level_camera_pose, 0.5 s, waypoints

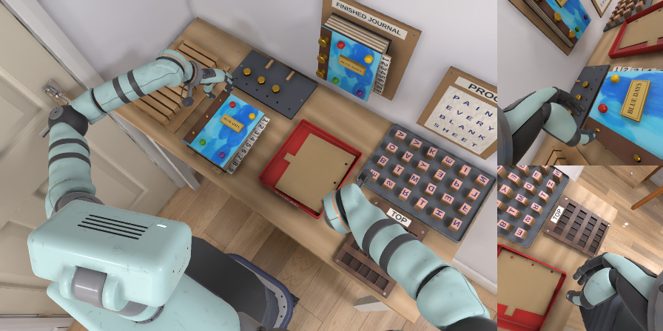R 74 867 228, -38 71 59, 39 71 -59, 20, tips 13 23 104, 20 56 105, 5 56 105. L -198 937 598, 0 100 0, -88 0 -47, 34, tips 13 -16 104, 20 -62 105, 6 -63 105. Base. Camera 1029, -12 92 36, 99 12 0
R518717307462571559539571441020t500500500i500500500m500500500 L450734399500600500412500453034t500500500i500500500m500500500 B500500500

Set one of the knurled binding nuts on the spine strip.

Rt500499500m500501500 L463735410500600501402500478034m500501500
